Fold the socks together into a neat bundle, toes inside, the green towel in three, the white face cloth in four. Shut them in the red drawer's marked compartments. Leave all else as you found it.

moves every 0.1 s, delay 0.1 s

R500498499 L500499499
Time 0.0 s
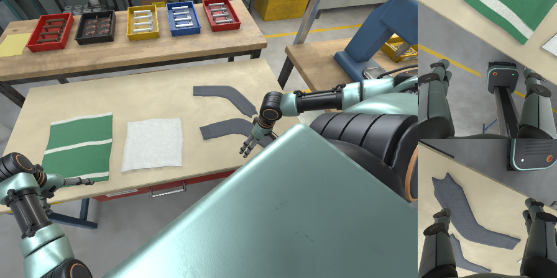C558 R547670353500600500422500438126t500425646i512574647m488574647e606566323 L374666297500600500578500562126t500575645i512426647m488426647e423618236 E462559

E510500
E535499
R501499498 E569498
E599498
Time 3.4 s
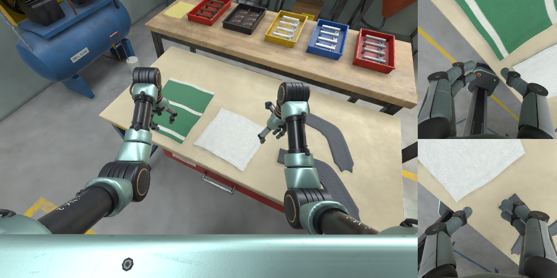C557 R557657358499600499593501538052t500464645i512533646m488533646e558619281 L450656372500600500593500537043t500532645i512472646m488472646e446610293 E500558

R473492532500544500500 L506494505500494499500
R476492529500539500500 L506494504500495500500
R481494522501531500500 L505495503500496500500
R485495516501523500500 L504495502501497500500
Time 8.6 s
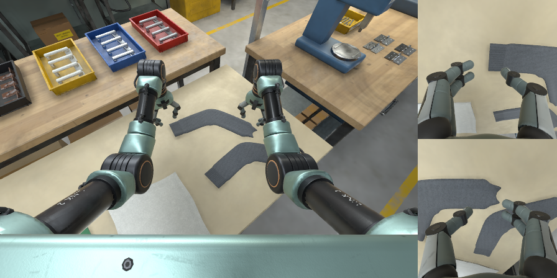C557 R542653376499600500590500455052t500465645i512534646m488534646e547606296 L454653376500600500588499547047t500533646i512468647m488468647e448606295 E500558

hold
hold
hold
hold
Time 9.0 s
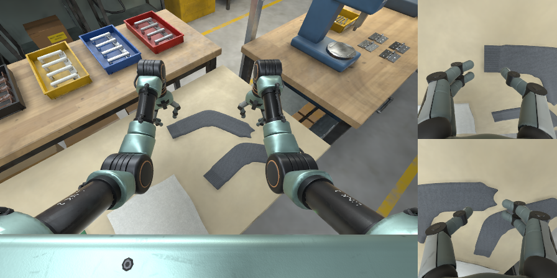C557 R542652376499600500590501455052t500465645i512534646m488534646e547606297 L454653376501600500588499547047t500533646i512468647m488468647e449606297 E500558

hold
hold
R501509498 L501510499
R502523496 L502523498
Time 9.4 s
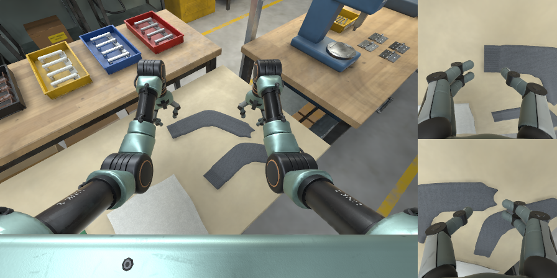C557 R542653376499600500590501455052t500465645i512534646m488534646e547606297 L454653376501600501588499547047t500533646i512468647m488468647e448606297 E500558

R503535495500501500500 L503535497
R503539496 L503538498
R502532496 L503533498
R502522496 L502523498
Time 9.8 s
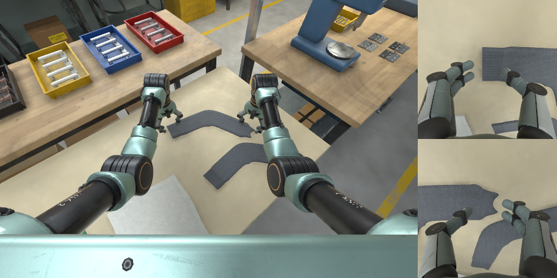C557 R542667375499600500589500455052t500465645i512534646m488534646e548608296 L455667376500600500588500547047t500533646i512468647m488468647e448607296 E500558

R501511497501501500500 L501513498
R501506498 L500506498
R500503499 L500504498t500501500
R500503500
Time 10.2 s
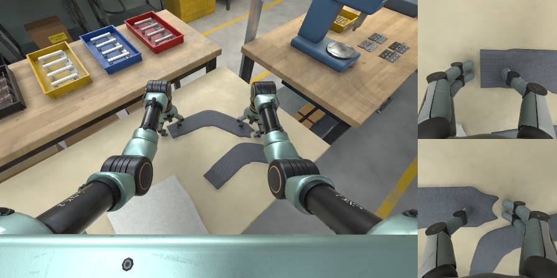C557 R543672375499600501589501454052t500465645i512534646m488534646e549609295 L455672376501600501588499547047t500533646i512468647m488468647e448607296 E500558

R500504500
Lt500501500
Lm500499500
Li500499500
hold
Rt500499501m500500501
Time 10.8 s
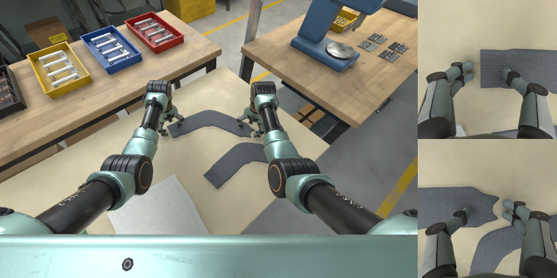C557 R543672376499600501589501454052t500465645i512534646m488534646e549608296 L455672377501600501588499547047t500533645i512468646m488468646e448607297 E500558

Rt500501501i500499501m500499501 Lt500499500i500501500m500501500
R499503500t500504500i500497500m500497500 L501503499t500497500i500502500m500502500
R498503500t500513497i500490498m500490498 L502503500t500489498i500508499m500508499
R497503500t500521494i500484496m500484496 L503503500t500482495i500514497m500514497
R497503500t500527491i500479495m500478495 L503502500t500475491i500521494m500520494
R497501500t500519494i500484496 L503501499t500480493i500517495m500517495
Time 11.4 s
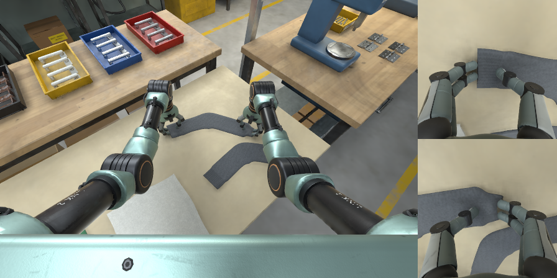C557 R542672376499600501589501454025t500481642i512522644m488523644e548608296 L456672377501600501588499547025t500520642i512478645m488478644e448606297 E500558

R497500500t500512496i500487497m500487497 L503500500t500483494i500516496m500516496
R497499500t500506500i500492499m500492499 L503500500t500491498
R496500500t500499503i500498502m500498502 L503500500t500498502i500504501m500504501
R496502501t500497503i500501502m500500502 L503502500t500501503i500501502m500501502
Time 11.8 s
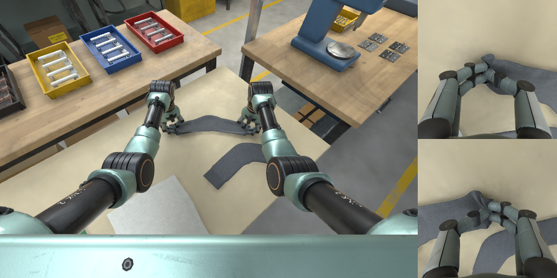C557 R541673376499600500589501454000t500495638i512509642m488509642e548607296 L457673377501600500588499547000t500504638i512492641m488493641e449606297 E500558

R495504501t500497503i500501502 L503503501t500503503i500500502m500499502
R495504502 L504503501t500503503
R494504502i500500501m500500501 L505504502t500503503m500499501
R493504502t500505499i500494499m500494499 L506504502t500497500i500505499m500504499
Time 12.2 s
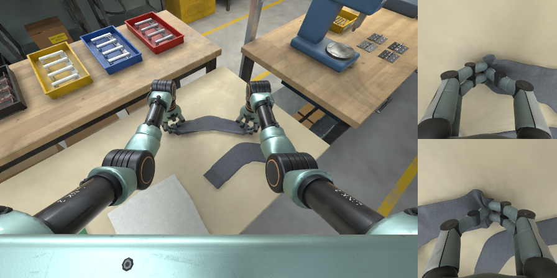C557 R539673378500600501589501454000t500494640i512510644m488510643e547606299 L458673379500600501588499547000t500505640i512492643m488492643e450604300 E500558

R492504502t500512495i500488496m500488496 L507504502t500495498i500507498m500506498
R492504502t500516492i500485494m500484494 L508504502t500487494i500513495m500513495
R492504502t500516491i500484493m500484493 L509503502t500485492i500515494m500515494
R494504501t500517491m500484493 L507503501t500485491i500515493m500515493
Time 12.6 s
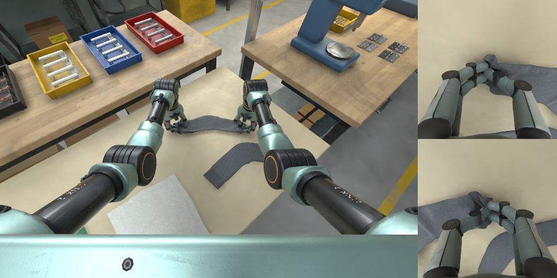C557 R537673379500600501589501454000t500496640i512508644m488508644e546604300 L461673380500600501588499547000t500502640i512493643m488494643e451602301 E500558

R496503500i500484493 Lt500485491i500516493m500514493
Rm500483493 Lm500513494
Rt500517490i500483492 Li500517493
Lt500485491
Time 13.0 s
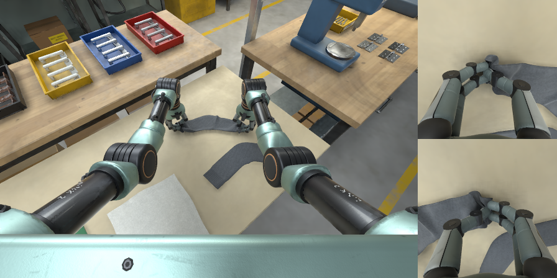C557 R536673380500600501589501454000t500496641i512508644m488509644e545603301 L462673380500600501588499547000t500501640i512494644m488499642e451601302 E500558

Rm500482492 Lt500485491i500517492m500511495
Lt500485491
R498496498 L501496498i500517492m500512494
R497485498i500483492 L502485498t500484491
R497474502501500500500t500518489 L501474502501501500500i500517491
R497467505503500500500i500482492 L501467504502501500500t500484490m500513493
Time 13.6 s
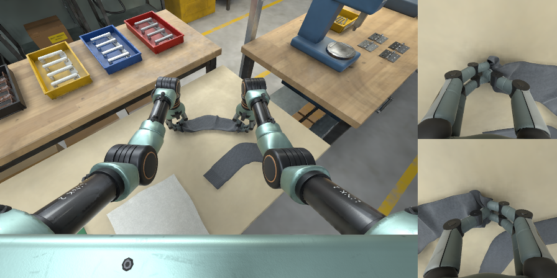C557 R535671378499600500589501454000t500496641i512508644m488508645e544604299 L462671379500600500588499547000t500500640i512496644m488499642e452602300 E500558

R496465511506499500500 L499465510506500500500t500484490i500517491
R495466519509499500500m500482491 L498466518509500500500
R495469525511499499500t500519489 L497469522511500500500
R495472525511499499500 L496471524511500500500i500518490
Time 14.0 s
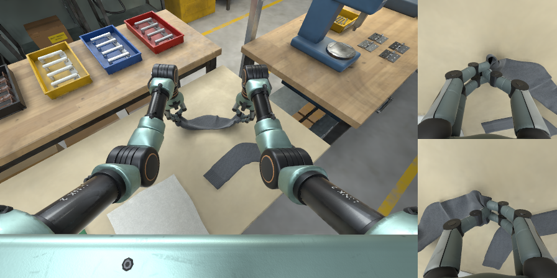C557 R533657384499600508589504455000t500496641i512507645m488508645e543603300 L462657384500600508588496546000t500499640i512496645m488500642e453602300 E500558

R496477520509499500500 L496477519509500500500t500484489
R496480516508499500500i500482491 L497481515508500500500
R498487509506499500500m500481491 L499487508505500500500
R499495503
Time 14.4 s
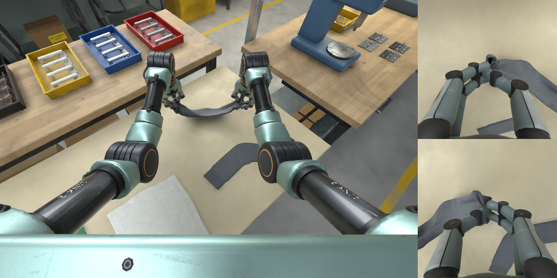C557 R532647393500598521590510457000t500496642i512507645m488508645e541600302 L461648393500598521588490546000t500499640i512496645m488500642e452600301 E500558

Rt500520488 L500498500501500500500
L500500499
hold
hold
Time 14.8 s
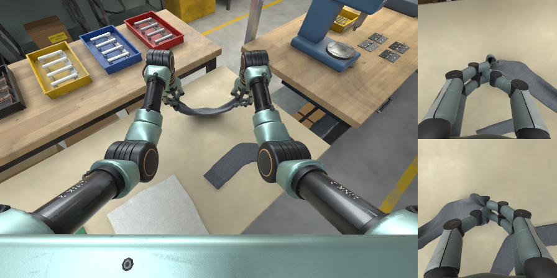C557 R531646395500597524590511458000t500496642i512507645m488507645e541600302 L461646394500597523588489545000t500499640i512496645m488500642e452600302 E500558

hold
R500498498
R501498497 L500498497
hold
hold
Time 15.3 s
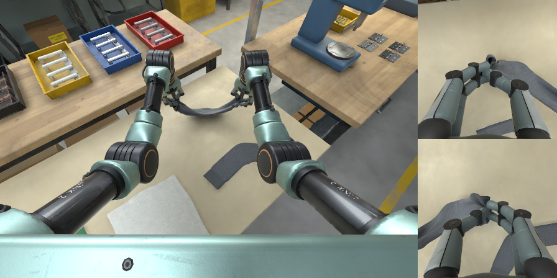C557 R532646394500597524590511458000t500496642i512507645m488507645e541600302 L461646394500597523588489545000t500499640i512496645m488500642e452601301 E500558

hold
hold
B499499500
B496494503
B491486507
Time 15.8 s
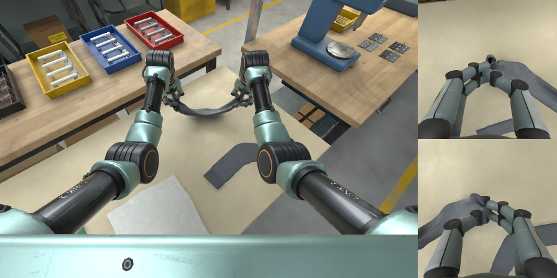C557 R532646394500597524590511458000t500496642i512507645m488507645e541600301 L461646394500597523588489545000t500499640i512496645m488500642e453601301 E500558

R501498497 B485477511
B479468514
B474461518
B469454522
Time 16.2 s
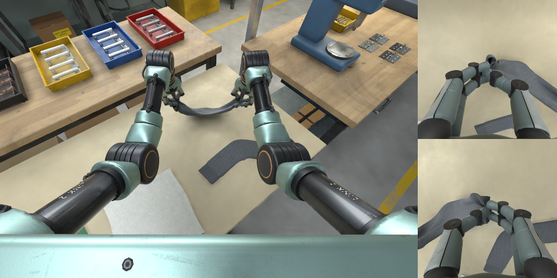C557 R532646394500597524590510458000t500496642i512507645m488507645e540601302 L461646393501597523588489545000t500499640i512496645m488500642e452601302 E500558

B466448525
L501498499 B464445526
B462441527
Lm500513493 B460439529
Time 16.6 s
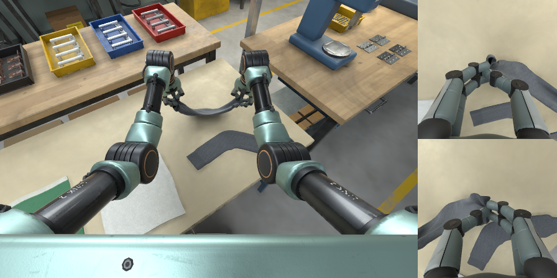C557 R532646394500597524590511458000t500496642i512507645m488507645e539600303 L461646394500597523588489545000t500499640i512496645m488500642e451601304 E500558

B461439529
B462441528
B464444526
B467450524
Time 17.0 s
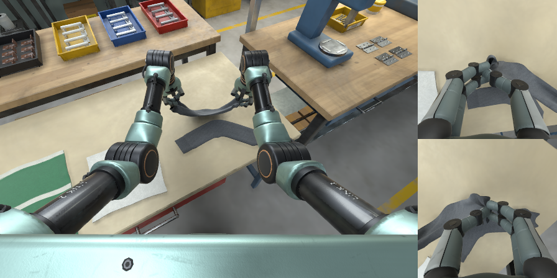C557 R531646394500597524590511458000t500496642i512507645m488507645e539600303 L461646394500597524588489545000t500499640i512496645m488501642e450601304 E500558

B470455521
B474461519
B479468515
B485477511
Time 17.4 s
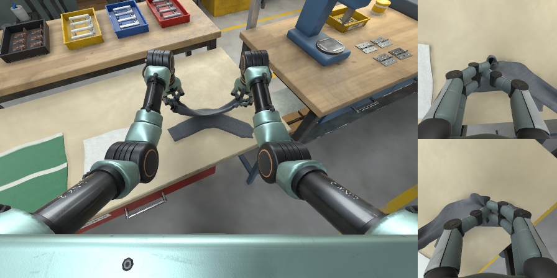C557 R531646395499597524590511458000t500496642i512507645m488507645e539600303 L460646394500597524588489545000t500499640i512496645m488501642e451600303 E500558

B491486506
hold
hold
hold
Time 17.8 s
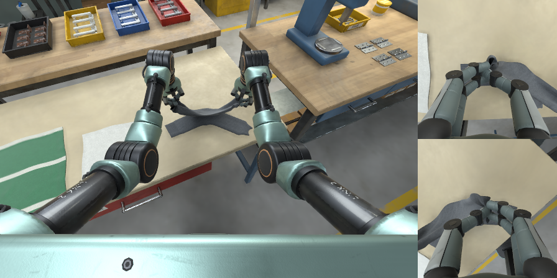C557 R531646395499597524590511458000t500496642i512507645m488507645e540600302 L460646394500597523588489545000t500499640i512497645m488501642e452600302 E500558

hold
hold
hold
hold
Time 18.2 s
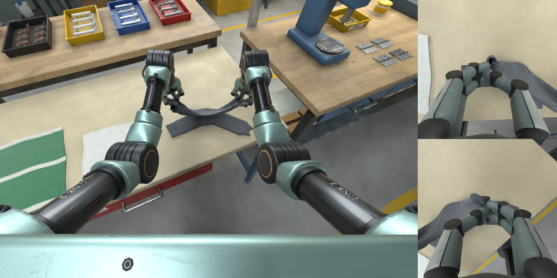C557 R532646394500597524590511458000t500496642i512507645m488507645e541600301 L461646394500597523588489545000t500499640i512497645m488501642e453601301 E500558

hold
hold
hold
hold
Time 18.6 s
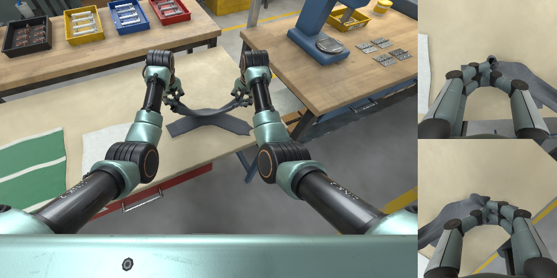C557 R532646394500597524590511458000t500496642i512507645m488507645e541600301 L461646394500597523588489545000t500499640i512497645m488501642e453601301 E500558

hold
hold
R500510498503500504500 L499511498503500498500
R501522497506499508500 L497522496506500495500
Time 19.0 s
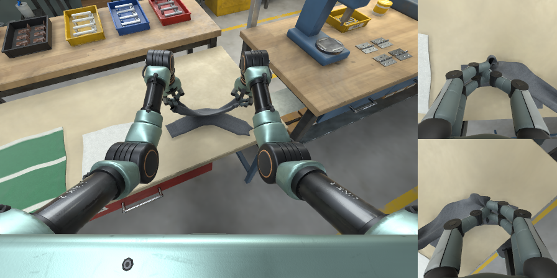C557 R531646394499597524590511458000t500496642i512507645m488507645e541600301 L461646394501597524588488545000t500499640i512497645m488501642e453601301 E500558

R503530490506499512500 L497530489506500490500t500484490i500517491
R504529484504498515500 L497528483505501487500i500511494m500513493
R504527477501498516500 L498527477502502485500
R504523475499498515500i500481490 L498524475499503484500
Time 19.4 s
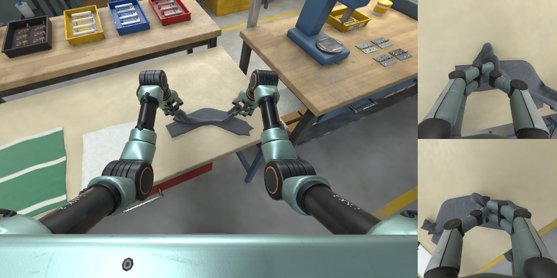C557 R532658390482594530587530461000t500496642i512507645m488507645e546609294 L460658389515594531586473543000t500498640i512503642m488500643e448609293 E500558

R504519476496497513500 L499520476496503485500t500484490i500511494m500514493
R504518478494497511500 L498518477494503487500
R503514482494498509500 L499513481494502490500
R503510485494498506500i500482491 L499509485495501493500t500487492i500510495m500513494
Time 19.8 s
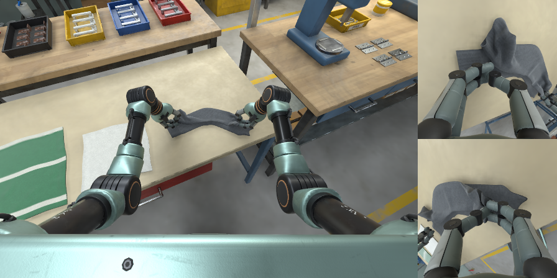C557 R533667381465591524582542461000t500496642i512507645m488507645e554615287 L460667380534591524581459542000t500497640i512503642m488500643e440615286 E500558

R504504490t500511493i500490494m500490494 L498505490497501496500t500496496i500501498m500504497
R504500495t500493500i500505499m500505499 L496501495t500514502i500485503m500488502
R504499497500500501500t500481503i500516501m500516501 L496499497t500523504i500474505m500477504
R504499497t500478504i500518502m500517502 L496499497t500526505i500475505m500479504
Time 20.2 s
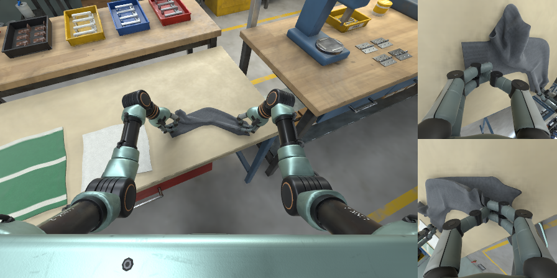C557 R535669378461590519581544461000t500493641i512509644m488509644e557616286 L459669377539590521579456543000t500500639i512500642m488496643e437616285 E500558

R505499496i500513502 L496499497t500522505i500479504m500483503
R506498496t500494501m500506501 L494498496i500491500m500493500
R512497493 L488496492i500497500
R517493490 L482493489t500501500
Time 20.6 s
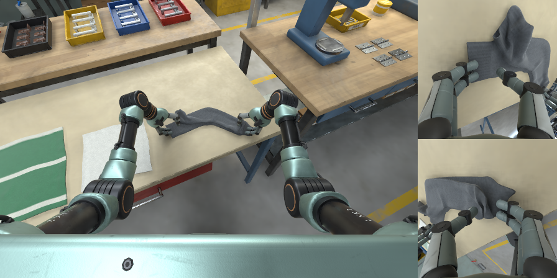C557 R537668376460590519581544460032t500475645i512524646m488524646e559616285 L457669376539590521579456543033t500526645i512475647m488476647e436617284 E500558

R520484489 L480484488
R517475491500500499500t500496500i500505500m500504500 L483475490500500501500t500505500i500495500m500495500
R508471497497500495500t500487500i500513500m500513500 L490468493499500505500t500506501i500494500m500493500
R497472504495500490500 L496466496497500511500
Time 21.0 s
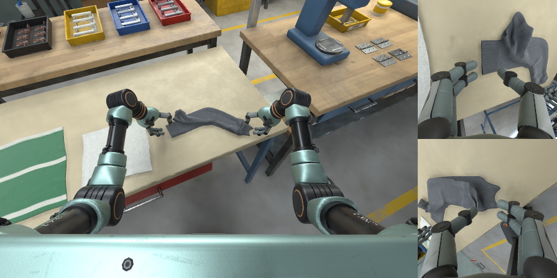C557 R544662373461590519581543460037t500473645i512527647m488526647e564618282 L450662372538590521580457543038t500528645i512473647m488473647e430619280 E500558

R489480510493500486500 L501472498496499515500t500503500m500497500
R486491511491500484500 L502482497495499517500
R486496510491500483500 L502487497495499517500
R487497508493500484500 L502489497495499516500
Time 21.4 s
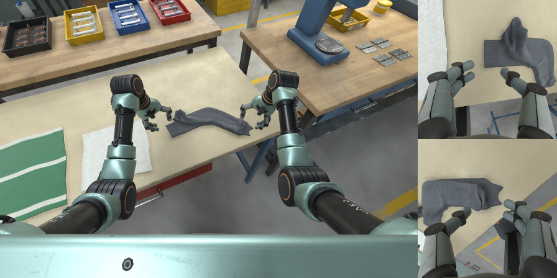C557 R541655376480598509587522457058t500462645i512536646m488537647e555612291 L449652370517597516586477546046t500532645i512469647m488469647e437617284 E500558

R490498506495500487500 L502491497496499513500
R492498505496500491500 L502493497497500510500
R496498502497500495500 L500496498498500506500
L500498499
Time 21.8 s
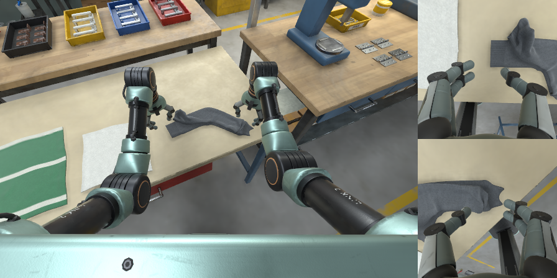C557 R537655379496600502590504456058t500462645i512537646m488537647e546605298 L449649369501599511588494547046t500532645i512469647m488469647e447615287 E500558

hold
hold
L503501509501509501500t500498499i500503499m500502499
L506504521502518501500t500490498i500508498m500508498
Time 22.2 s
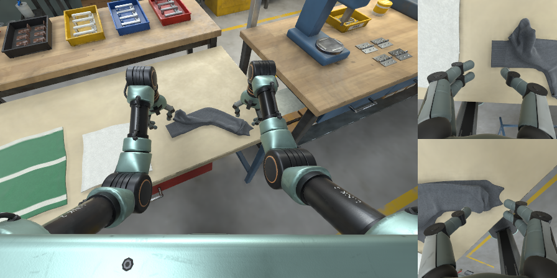C557 R537655379497600501590503456058t500462645i512537646m488537647e545604299 L449649370500599510588495546046t500532645i512469647m488469647e447614287 E500558

L509507533502527502500t500497499i500503499m500503499
L510509538502532503500t500489498i500508499m500509499
L510508537503532503500t500503501i500498501m500498501
L510507534503529502500
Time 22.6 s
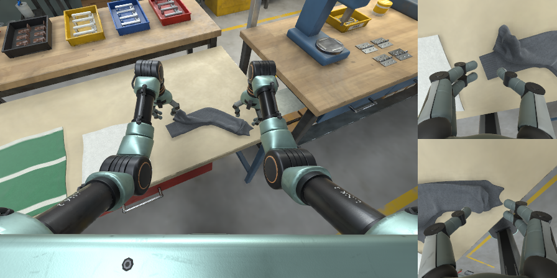C557 R537655379497600501590503456058t500462645i512537646m488537647e545604299 L453653383501599512600498509031t500524644i512476646m488476645e448607296 E500558

L508505528503524502500
L506503522503519501500t500502501
L503501511502510501500
L501499503501504500500
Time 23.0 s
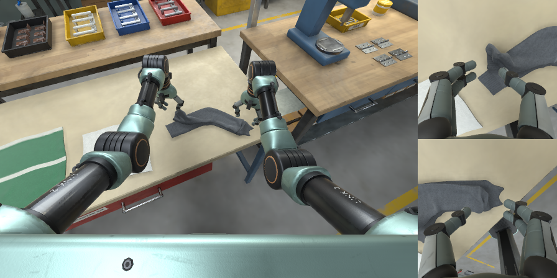C557 R537655379497600501590503456058t500462645i512537646m488537647e545604299 L456655395503599514597501477040t500529645i512473647m488472646e447596306 E500558

hold
hold
L500501498t500499500
L500511499501499500500i500501500m500501500
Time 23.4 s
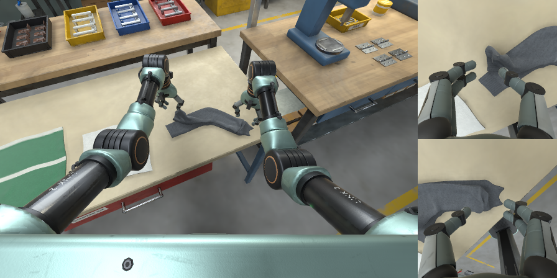C557 R537655379497600501590503456058t500462645i512537646m488537647e545604299 L456655395503599515597501476040t500529646i512473647m488472646e447595307 E500558

L500522499502500500500
L500529498502500500500
L501529498502500500500
L501522499
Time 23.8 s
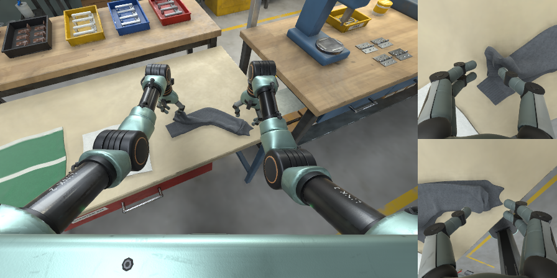C557 R537655379497600501590503456058t500462645i512537646m488537647e545604299 L456665395503599516597501476038t500528646i512473646m488473646e447595306 E500558

L500514499502500500500
L500507499
L500504499
L500502499
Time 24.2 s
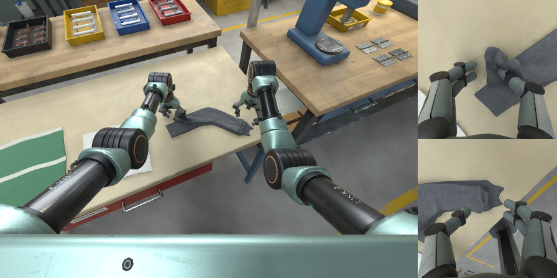C557 R537655379497600501590503456058t500462645i512537646m488537647e545604299 L456671396503598518597502476038t500528646i512473646m488473646e447594307 E500558

L500502499
L500502498
L500502497t500497500i500503500m500503500
L501502497t500494498i500504499m500504499
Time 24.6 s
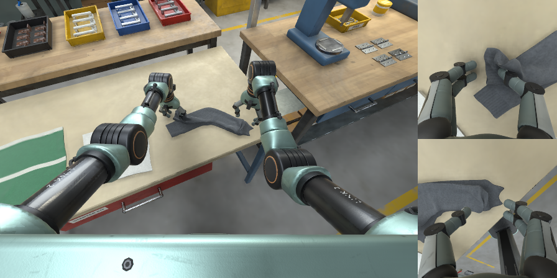C557 R537655379497600501590503456058t500462645i512537646m488537647e545604299 L456671397503598519597502476037t500528645i512473646m488473646e447592309 E500558

L502502497t500487496i500510498m500510498
L503502496t500479492i500516495m500516495
L504501496t500479492i500517495m500517495
L504500496t500482493i500516495m500517495
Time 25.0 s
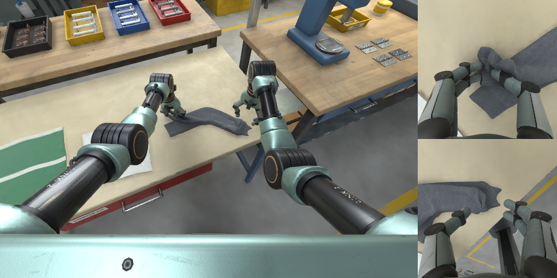C557 R537655379497600501590503456058t500462645i512537646m488537647e545604299 L457672396503598518597502476009t500511640i512486643m488485643e447592309 E500558

L504499497t500487495i500513496m500514496
L504500497t500494499i500507498m500508498
L505501497t500498501i500503500m500505500
L505502496t500500502i500501501m500503501
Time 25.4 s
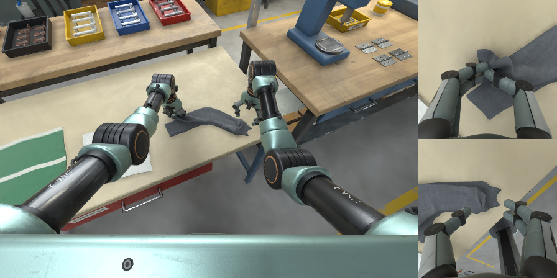C557 R537655379497600501590503456058t500462645i512537646m488537647e545604299 L459672396503598518597502476000t500503638i512493642m488491642e448592309 E500558

L505503495t500497500i500504499m500506499
L506503495t500493497i500508497m500510497
L507503495t500490495i500511496m500512496
L505503495t500487494i500513495m500514495
